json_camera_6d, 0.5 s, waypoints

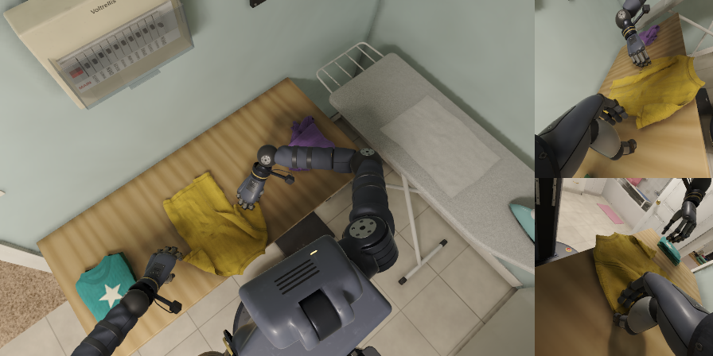R -49 91 1315, -2 40 91, -58 74 -34, 17, tips 15 26 124, 21 59 125, 4 58 125, -13 60 121, -28 58 110. L -292 282 1142, 4 25 97, -28 93 -23, 42, tips 15 -18 125, 21 -75 125, 4 -76 125, -12 -76 122, -27 -78 109. Base. Camera 1266, 0 -38 -92
{"right": {"position": [-0.049, 0.091, 1.315], "rotation": [0.816, 0.535, -0.220, -0.578, 0.742, -0.339], "gripper": 0.017, "thumb": [0.015, 0.026, 0.124], "index": [0.021, 0.059, 0.125], "middle": [0.004, 0.058, 0.125], "ring": [-0.013, 0.060, 0.121], "little": [-0.028, 0.058, 0.110]}, "left": {"position": [-0.292, 0.282, 1.142], "rotation": [0.959, 0.262, -0.107, -0.280, 0.931, -0.233], "gripper": 0.042, "thumb": [0.015, -0.018, 0.125], "index": [0.021, -0.075, 0.125], "middle": [0.004, -0.076, 0.125], "ring": [-0.012, -0.076, 0.122], "little": [-0.027, -0.078, 0.109]}, "base": [0.000, 0.000, 0.000]}

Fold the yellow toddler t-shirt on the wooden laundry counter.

{"right": {"position": [-0.049, 0.094, 1.317], "rotation": [0.812, 0.538, -0.226, -0.583, 0.736, -0.344], "gripper": 0.000, "thumb": [0.015, 0.038, 0.124], "index": [0.021, 0.050, 0.125], "middle": [0.004, 0.049, 0.125], "ring": [-0.013, 0.051, 0.121], "little": [-0.027, 0.049, 0.110]}, "left": {"position": [-0.293, 0.282, 1.142], "rotation": [0.959, 0.262, -0.108, -0.280, 0.931, -0.233], "gripper": 0.042, "thumb": [0.015, -0.019, 0.125], "index": [0.021, -0.075, 0.125], "middle": [0.004, -0.075, 0.125], "ring": [-0.013, -0.076, 0.122], "little": [-0.027, -0.078, 0.110]}, "base": [0.000, 0.000, 0.000]}
